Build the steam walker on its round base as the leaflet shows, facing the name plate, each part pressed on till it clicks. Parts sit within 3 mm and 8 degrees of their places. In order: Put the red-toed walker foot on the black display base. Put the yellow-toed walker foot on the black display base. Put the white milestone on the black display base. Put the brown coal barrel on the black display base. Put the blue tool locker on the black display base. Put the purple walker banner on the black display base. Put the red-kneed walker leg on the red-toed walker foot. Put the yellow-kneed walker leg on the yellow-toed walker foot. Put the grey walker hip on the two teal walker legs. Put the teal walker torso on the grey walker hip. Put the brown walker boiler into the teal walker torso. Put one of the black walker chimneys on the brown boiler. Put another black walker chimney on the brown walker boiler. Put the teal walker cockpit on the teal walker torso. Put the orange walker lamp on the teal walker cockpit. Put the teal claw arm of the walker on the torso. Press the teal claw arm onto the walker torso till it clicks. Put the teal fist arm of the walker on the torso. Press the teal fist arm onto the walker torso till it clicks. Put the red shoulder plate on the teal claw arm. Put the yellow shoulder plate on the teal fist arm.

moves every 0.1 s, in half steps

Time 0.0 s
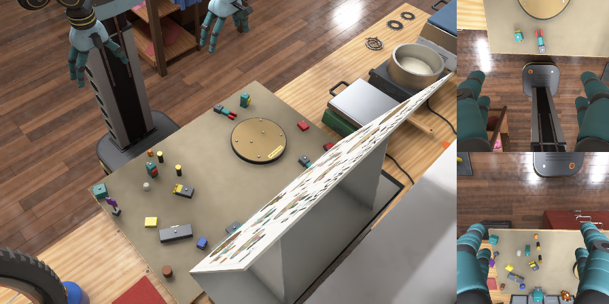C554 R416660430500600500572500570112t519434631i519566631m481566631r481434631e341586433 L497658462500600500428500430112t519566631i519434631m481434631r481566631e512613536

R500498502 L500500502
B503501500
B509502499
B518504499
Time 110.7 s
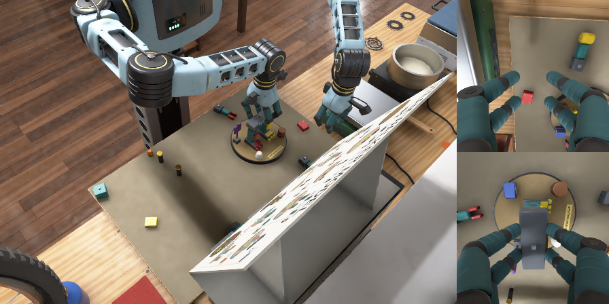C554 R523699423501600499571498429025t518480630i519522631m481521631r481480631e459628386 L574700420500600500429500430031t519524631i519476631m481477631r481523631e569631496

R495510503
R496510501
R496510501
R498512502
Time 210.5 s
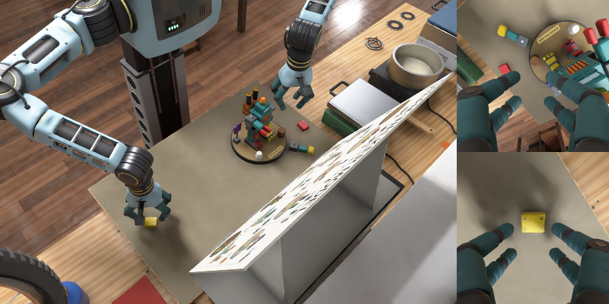C554 R449719356500600500400500496045t519470631i519530631m481530631r481470631e383634381 L544685426500600500403500476030t519523631i519477631m481477631r481523631e568620498

L518524492500394500500
L518526492500394500500
L518526492500394500500
L518526492498394500500e496502489
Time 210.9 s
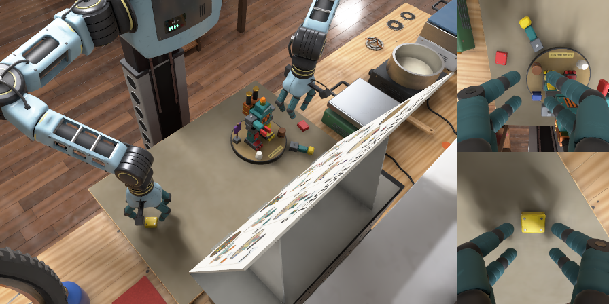C554 R449719356500600500400500496045t519470631i519530631m481530631r481470631e383634381 L547690424500600501434500425030t519523631i519477631m481477631r481523631e568622496

L516524491498394498500
L518524492498394498500
L516524491500394500500
L518526492500396500500
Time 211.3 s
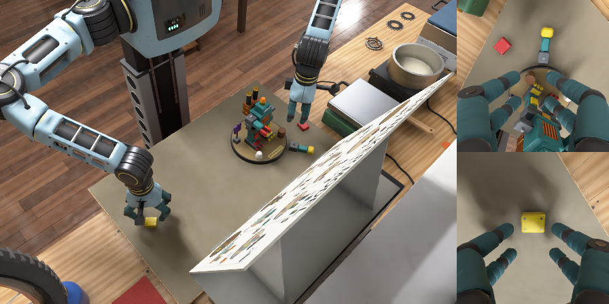C554 R449719356500600500400500496045t519470631i519530631m481530631r481470631e383634381 L549694422500600501488501401030t519523631i519477631m481477631r481523631e568622495

L519524490500396500500
L519524490498396500500
L519524490498394500500
L518526492498394500500e495504487
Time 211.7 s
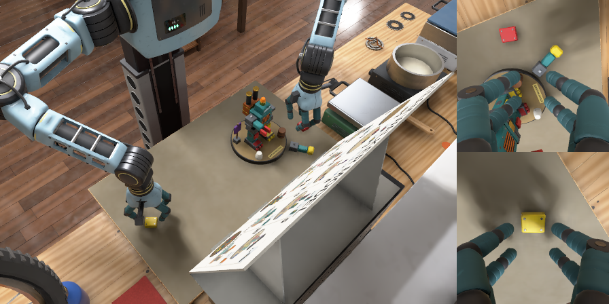C554 R449719356500600500400500496045t519470631i519530631m481530631r481470631e383634381 L552698420500600500540500408030t519523631i519477631m481477631r481523631e567624493

L516526491500394500500
L517524489500394500500
L519524490500394500500
L519524490498394500500
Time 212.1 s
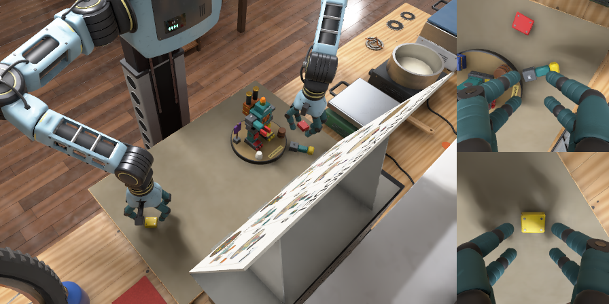C554 R449719356500600500400500496045t519470631i519530631m481530631r481470631e383634381 L555702418499600500585501447030t519523631i519477631m481477631r481523631e566625491

L518526492498394498500
L518526492500396498500
L519526490500396500500
L519524490498394500500
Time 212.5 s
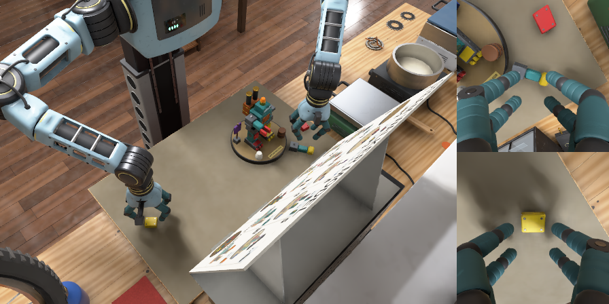C554 R449719356500600500400500496045t519470631i519530631m481530631r481470631e383634381 L559707416500600500599500512030t519523631i519477631m481477631r481523631e565627488

L519524490498394500500
L518524492498394500500
L518526492500394500500e489508483
L518524492500396500500
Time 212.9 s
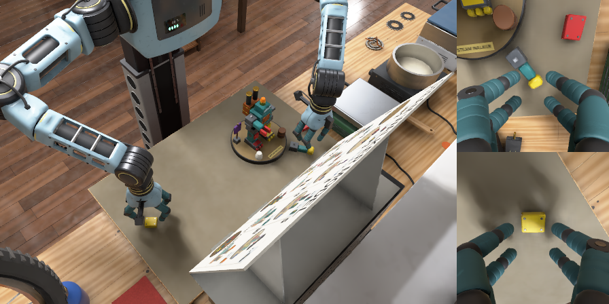C554 R449719356500600500400500496045t519470631i519530631m481530631r481470631e383634381 L562712414500600500574500567030t519523631i519477631m481477631r481523631e564629486

L518524492500398500500
L516522491498406500500
L512524494498430500500
L509524498498456500500
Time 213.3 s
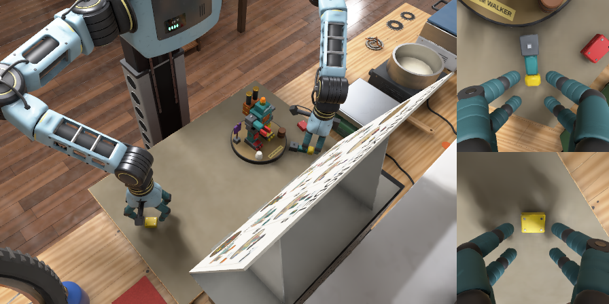C554 R449719356500600500400500496045t519470631i519530631m481530631r481470631e383634381 L564716412500600500534500594030t519523631i519477631m481477631r481523631e563630483

L504518501500478500500
hold
hold
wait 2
L499506504
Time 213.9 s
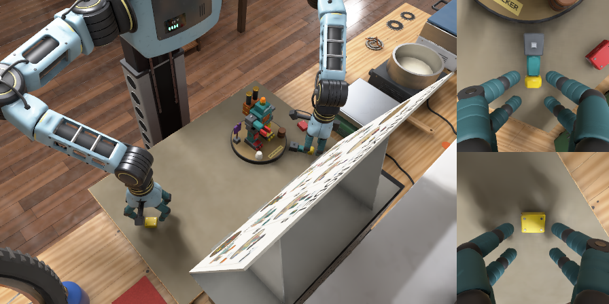C554 R449719356500600500400500496045t519470631i519530631m481530631r481470631e383634381 L564717412500600500528500596030t519523631i519477631m481477631r481523631e562632482

L499516504
L499524504
L499526504
L499522504
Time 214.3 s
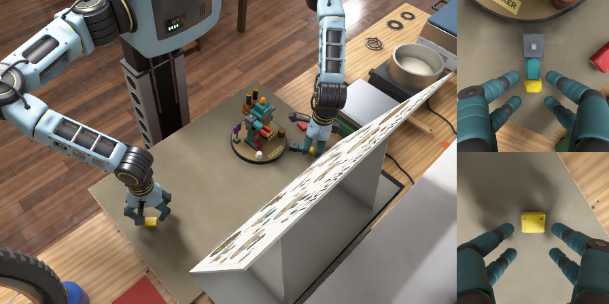C554 R449719356500600500400500496045t519470631i519530631m481530631r481470631e383634381 L564721412500600500528500596030t519523631i519477631m481477631r481523631e562634482

L499516504498500498500
hold
L502504502
hold
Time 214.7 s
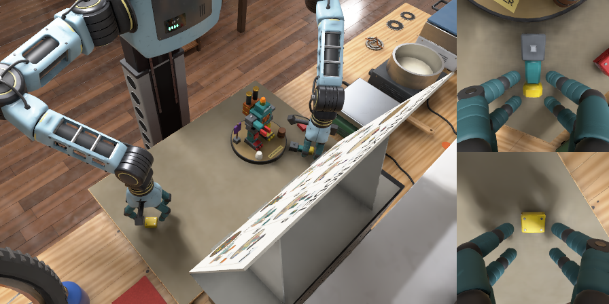C554 R449719356500600500400500496045t519470631i519530631m481530631r481470631e383634381 L564723412501600500528500596030t519523631i519477631m481477631r481523631e562635482

hold
hold
Lt500494500i500505500m500506500r500495500
L499500504t500488500i500511500m500512500r500489500
Li500512500r500489500
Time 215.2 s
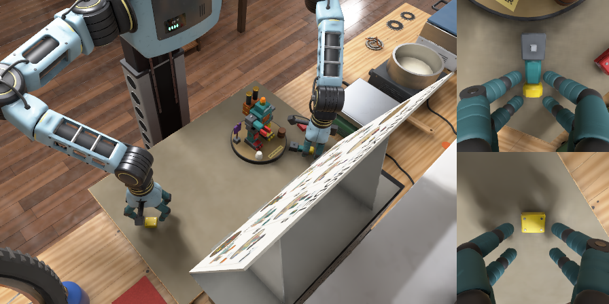C554 R449719356500600500400500496045t519470631i519530631m481530631r481470631e383634381 L565723412501600500528500596020t519518631i519481631m481482631r481519631e561635481

L499502504t500495500i500505500m500506500r500496500
Lt500500499i500499500m500504500r500496501
L500500502t500493497i500510496m500508496r500493497
L500498502t500483493i500525489m500521489r500479490
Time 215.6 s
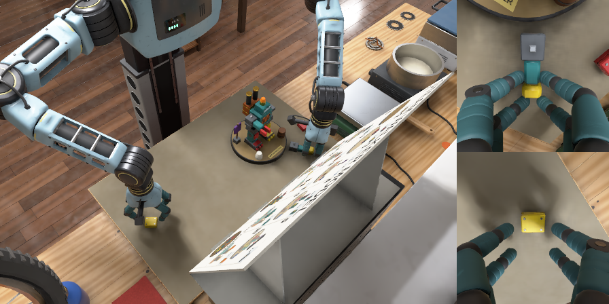C554 R449719356500600500400500496045t519470631i519530631m481530631r481470631e383634381 L564723412501600500528500596014t519514631i519483631m481490631r481512631e561635481

L500492502t500476488i500536479m500531480r500470480
L500478502t500475486i500538475m500528480r500472480
L497458503t500476487i500537477m500526482r500474482
L486426509500508502500t500477488i500536478m500525483r500475483
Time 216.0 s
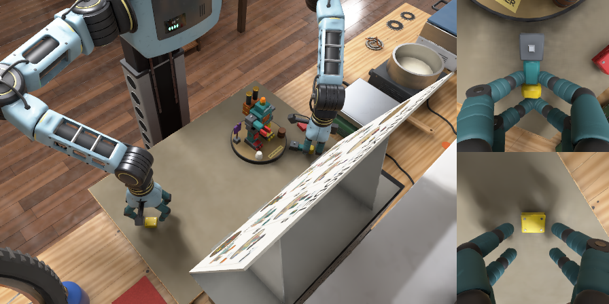C554 R449719356500600500400500496045t519470631i519530631m481530631r481470631e383634381 L564721412501600500528500596011t519512630i519485631m481496628r481506628e562633482

L472396514500516502500
L457374519500526500500
L446362523502534500500
L439358525502538500500
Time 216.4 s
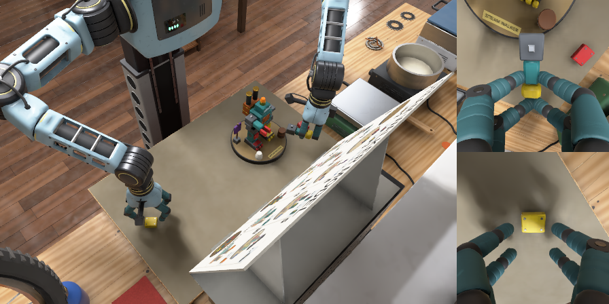C554 R449719356500600500400500496045t519470631i519530631m481530631r481470631e383634381 L559702414501600499539501592011t519512630i519485631m481496628r481506628e564623487

L435360526502540500500
L425372530502544500500e493436523
L419398533502550500500e490446516
L428458529502544500500
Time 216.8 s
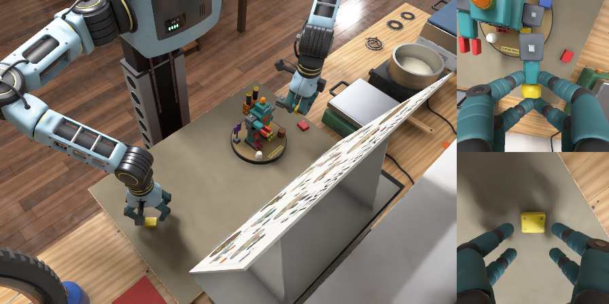C554 R449719356500600500400500496045t519470631i519530631m481530631r481470631e383634381 L547681418501600499560500580011t519512630i519485631m481496628r481506628e564612492

L448516521502532502500t500478489m500524484r500476484
L471550512502518502500
L488556508
L497540505
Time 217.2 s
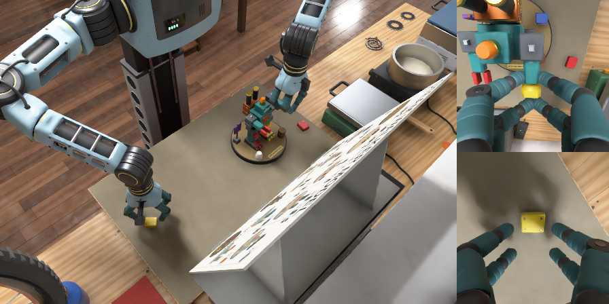C554 R449719356500600500400500496045t519470631i519530631m481530631r481470631e383634381 L540684420500600500571500571011t519512630i519485631m481496628r481506628e564613491

hold
hold
hold
hold
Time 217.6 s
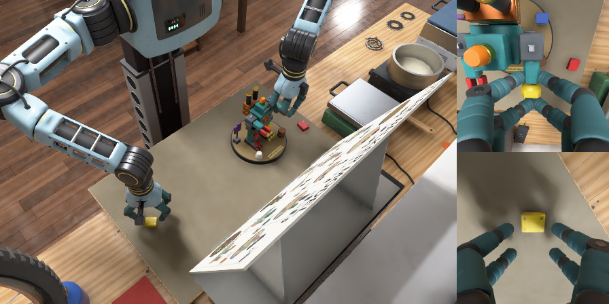C554 R449719356500600500400500496045t519470631i519530631m481530631r481470631e383634381 L540688421500600500571500570011t519512630i519485631m481496628r481506628e564614491

hold
L503506505498498502500
L503510505495498505500
L503514507
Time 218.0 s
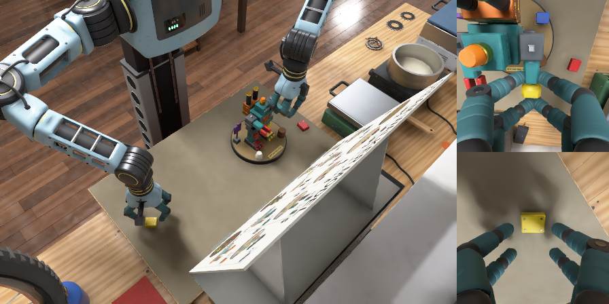C554 R449720356500600500400500496045t519470631i519530631m481530631r481470631e383634381 L540689421499600499571501571011t519512630i519485631m481496628r481506628e564614492

L501512504
L501510504
L502510502
L500512502
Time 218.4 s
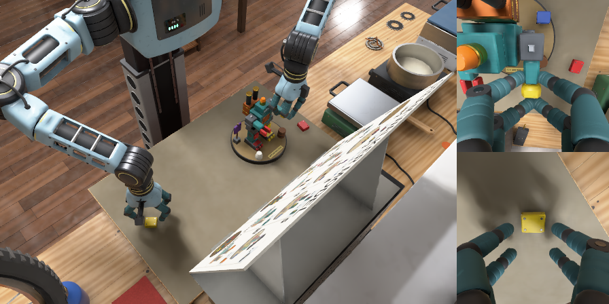C554 R449719356500600500400500496045t519470631i519530631m481530631r481470631e383634381 L541691421498600498571503571011t519512630i519485631m481496628r481506628e565615492

L499512504
L499510504
hold
hold
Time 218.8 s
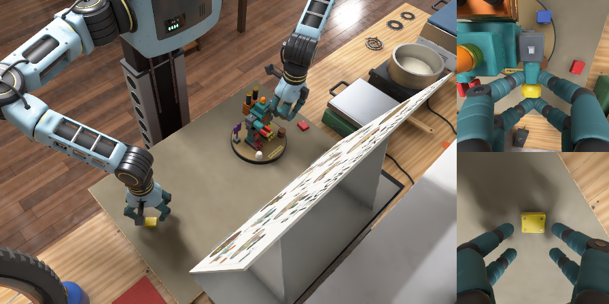C554 R449719356500600500400500496045t519470631i519530631m481530631r481470631e383634381 L541693421498600498571503571011t519512630i519485631m481496628r481506628e565616492

hold
hold
Lt500489495i500520491m500513493r500487493
Lt500499500i500499500m500501500r500501500
Lt500502500i500498500m500498500r500502500
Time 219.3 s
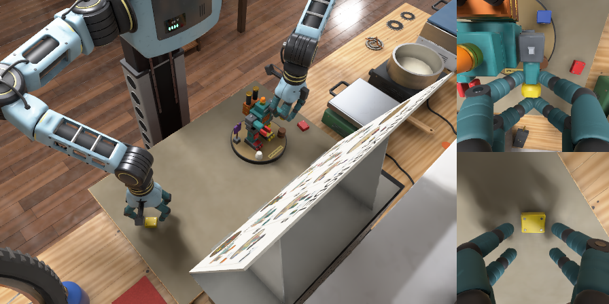C554 R449719356500600500400500496045t519470631i519530631m481530631r481470631e383634381 L541693421498600498571503571014t519513631i519483632m481495628r481508629e565616492

Lt500504500i500496500m500496500r500504500
Lt500508500i500494500m500489501r500508501
Lt500508500i500494499m500488502r500510502
Lt500505500i500498499m500489502r500509502
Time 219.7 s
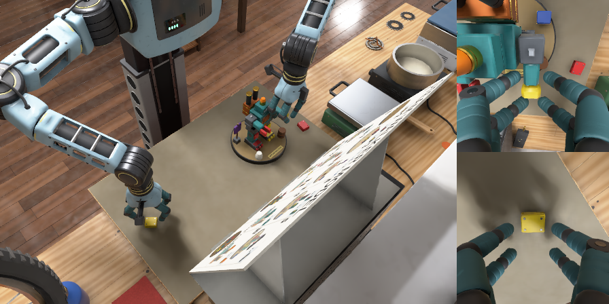C554 R449719356500600500400500496045t519470631i519530631m481530631r481470631e383634381 L540693421498600498571503571026t519520631i519478631m481487629r481514629e565616492

Li500501500m500492502r500506502
L502490502r500504501
L500474502
L499440504
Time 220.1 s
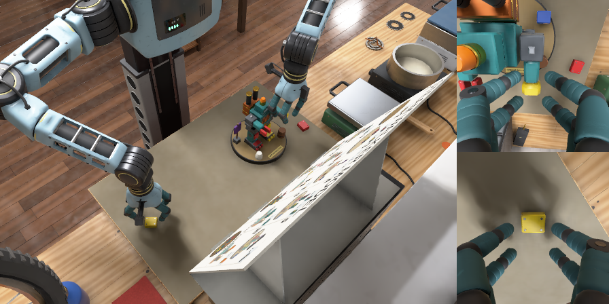C554 R449719356500600500400500496045t519470631i519530631m481530631r481470631e383634381 L540691421498600498571503571027t519522631i519478631m481479631r481521631e565616492

L499404506m500499500r500501500
L494408527
L484454560
L480506571500500500500
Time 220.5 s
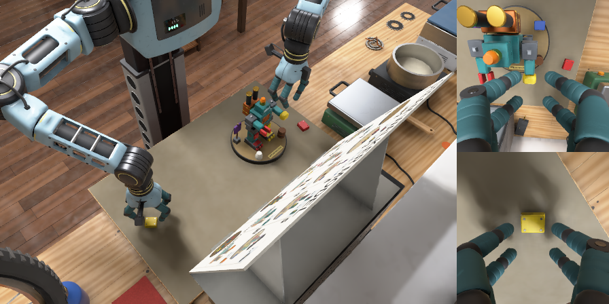C554 R449720356500600500400500496045t519470631i519530631m481530631r481470631e383634381 L539679426498600497571503571027t519522631i519479631m481479631r481521631e565610497

L485538556
L493544529
L498534510
L499524504
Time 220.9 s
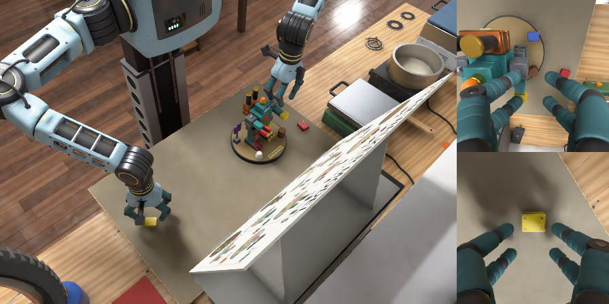C554 R449719356500600500400500496045t519470631i519530631m481530631r481470631e383634381 L538685430498600497571503571027t519522631i519479631m481479631r481521631e567612501

L500516502
L499514504
L499514504
L501516504
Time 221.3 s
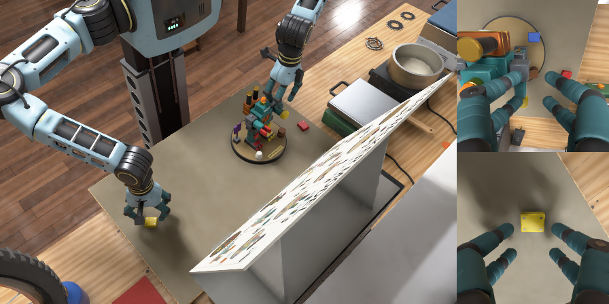C554 R449719356500600500400500496045t519470631i519530631m481530631r481470631e383634381 L537687430498600497571504571026t519522631i519480631m481479631r481521631e568613501

L502520502i500499500e497500493
L503522503i500498501
hold
L505512505i500497503
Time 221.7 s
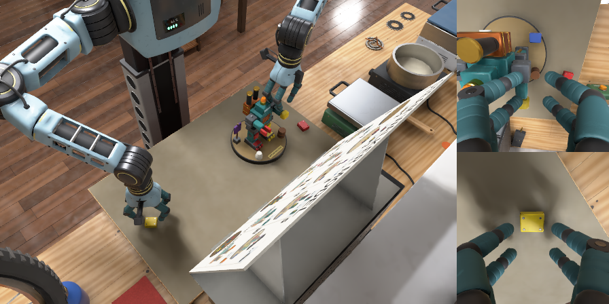C554 R448719356500600500400500496045t519470631i519530631m481530631r481470631e383634381 L537688430497600497570505571025t519522631i519481629m481479631r481521631e567613501

L505504505i500496503
L505496505i500496504
L503488505i500496503
L502486502i500497503
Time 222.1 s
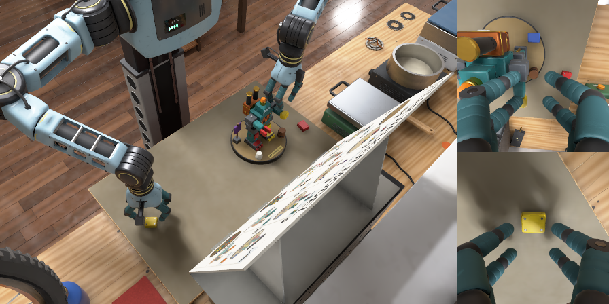C554 R449720356500600500400500496045t519470631i519530631m481530631r481470631e383634381 L538687431497600497570504571028t519522631i519477632m481479631r481521631e567612501

L500488502
Li500501500
Li500502498
hold
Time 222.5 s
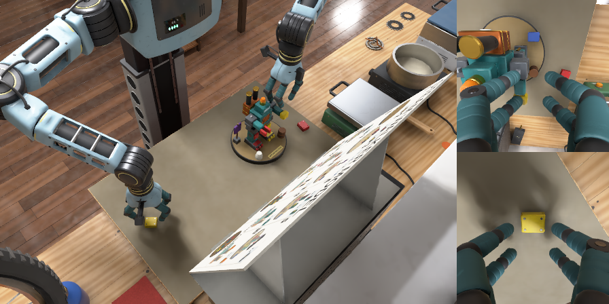C554 R449719356500600500400500496045t519470631i519530631m481530631r481470631e383634381 L538685431498600497571503571028t519522631i519478631m481479631r481521631e567612501

hold
Li500501500
hold
L499492504t500508500i500492500m500491500r500509500
L499478504
L503460505500506500500
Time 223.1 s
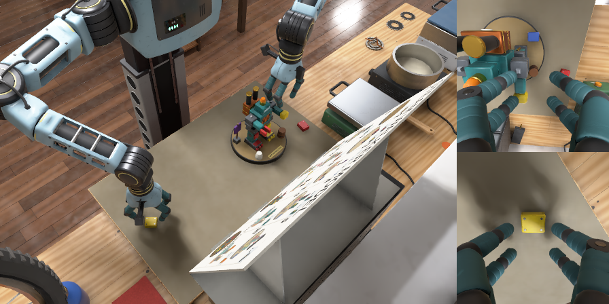C554 R449719356500600500400500496045t519470631i519530631m481530631r481470631e383634381 L538684431498600497571503571040t519529631i519472631m481472631r481528631e567611501

L507446506500516500500
L515454507500538500500
L522482511500562498500
L530508513500582498500
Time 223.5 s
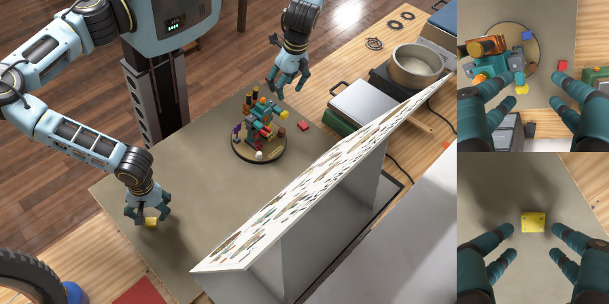C554 R449719356500600500400500496045t519470631i519530631m481530631r481470631e383634381 L540678431498600498585503552043t519530631i519470631m481470631r481530631e567610504

L534524514502594498500
L538530513500598498500
L538532513500598498500
L536542512500594498500
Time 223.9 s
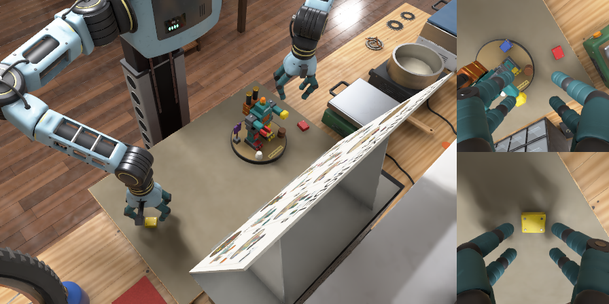C554 R449719356500600500400500496045t519470631i519530631m481530631r481470631e383634381 L545682433498600499600503507043t519530631i519470631m481470631r481530631e569615506

L534560512501588496500e508528502
L533580509499584496500e507532497
L533592509498580498500
L531598507498578498500
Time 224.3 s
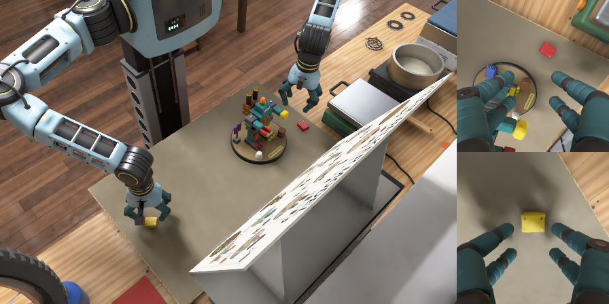C554 R449719356500600500400500496045t519470631i519530631m481530631r481470631e383634381 L552696434499600501589501454043t519530631i519470631m481470631r481530631e571620506

L531600509498576498500
L529598507498574498500
L527594506498570498500
L521584505498554500500
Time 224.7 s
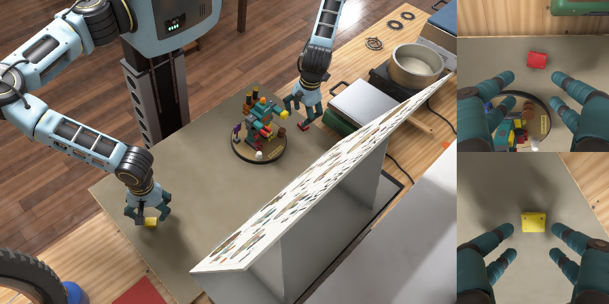C554 R449719356500600500400500496045t519470631i519530631m481530631r481470631e383634381 L557712435500600501562501422043t519530631i519470631m481470631r481530631e571628505

L511570505498534500500
L503548503
L502526502
hold
